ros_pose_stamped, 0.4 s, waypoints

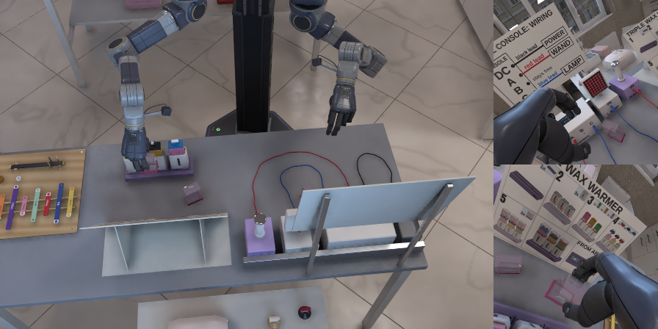R 648 -264 204, -14 -1 -99, 99 6 -14, 31, tips 15 22 124, 24 68 125, 7 68 125, -10 42 56, -22 42 51. L 494 319 274, 30 -13 -94, -95 -5 -30, 48, tips 15 -15 125, 23 -78 125, 6 -78 126, -10 -40 66, -21 -39 60. Base. Camera 1499 183 1520, -55 -8 -83, -12 99 -1
right_pose: {position: {x: 0.6483, y: -0.2643, z: 0.2037}, orientation: {x: -0.682, y: -0.728, z: 0.051, w: 0.049}}
right_gripper: {position: 0.0307}
right_thumb: {thumb_x: 0.0153, thumb_y: 0.0225, thumb_z: 0.1244}
right_index: {index_x: 0.0236, index_y: 0.0682, index_z: 0.1252}
right_middle: {middle_x: 0.0069, middle_y: 0.0681, middle_z: 0.1252}
right_ring: {ring_x: -0.0100, ring_y: 0.0421, ring_z: 0.0560}
right_little: {little_x: -0.0220, little_y: 0.0419, little_z: 0.0510}
left_pose: {position: {x: 0.4937, y: 0.3194, z: 0.2738}, orientation: {x: -0.706, y: 0.688, z: -0.157, w: 0.060}}
left_gripper: {position: 0.0482}
left_thumb: {thumb_x: 0.0147, thumb_y: -0.0149, thumb_z: 0.1247}
left_index: {index_x: 0.0235, index_y: -0.0781, index_z: 0.1254}
left_middle: {middle_x: 0.0065, middle_y: -0.0782, middle_z: 0.1255}
left_ring: {ring_x: -0.0100, ring_y: -0.0404, ring_z: 0.0661}
left_little: {little_x: -0.0211, little_y: -0.0390, little_z: 0.0597}
base: {forward: 0.0000, left: 0.0000, turn_left: 0.000}

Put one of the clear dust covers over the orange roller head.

right_pose: {position: {x: 0.5996, y: -0.3204, z: 0.2582}, orientation: {x: -0.640, y: -0.766, z: 0.051, w: 0.042}}
right_gripper: {position: 0.0163}
right_thumb: {thumb_x: 0.0163, thumb_y: 0.0366, thumb_z: 0.1214}
right_index: {index_x: 0.0227, index_y: 0.0610, index_z: 0.1234}
right_middle: {middle_x: 0.0065, middle_y: 0.0597, middle_z: 0.1224}
right_ring: {ring_x: -0.0104, ring_y: 0.0416, ring_z: 0.0566}
right_little: {little_x: -0.0216, little_y: 0.0420, little_z: 0.0508}
left_pose: {position: {x: 0.4937, y: 0.3192, z: 0.2738}, orientation: {x: -0.708, y: 0.687, z: -0.156, w: 0.060}}
left_thumb: {thumb_x: 0.0148, thumb_y: -0.0143, thumb_z: 0.1246}
left_index: {index_x: 0.0234, index_y: -0.0784, index_z: 0.1260}
left_middle: {middle_x: 0.0065, middle_y: -0.0783, middle_z: 0.1255}
left_ring: {ring_x: -0.0100, ring_y: -0.0404, ring_z: 0.0659}
left_little: {little_x: -0.0208, little_y: -0.0391, little_z: 0.0598}
base: {forward: 0.0001, left: -0.0003, turn_left: 0.000}
